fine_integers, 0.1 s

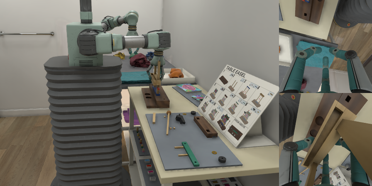R 455 121 144, -3 0 -100, 100 -7 -3, 54, tips 0 -41 147, 28 16 145, -27 17 145. L 319 351 281, 0 0 -100, -70 -71 0, 24, tips 0 20 147, 18 -10 147, -18 -10 146. Base. Camera 98 -1361 571, 15 93 -33, 99 -16 2
45521,12081,14378,-22889,-21256,342,5435,0,-4144,14691,2759,1645,14503,-2723,1673,14543,31868,35063,28072,-29049,11942,81,2448,0,1989,14661,1788,-1008,14689,-1784,-970,14649,0,0,0

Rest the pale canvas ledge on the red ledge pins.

45579,12121,12334,-22886,-21256,310,3894,0,-2498,14307,2639,585,14305,-2609,609,14347,31846,35068,28066,-29055,11939,91,2449,0,1965,14650,1838,-938,14704,-1787,-979,14644,0,3,2
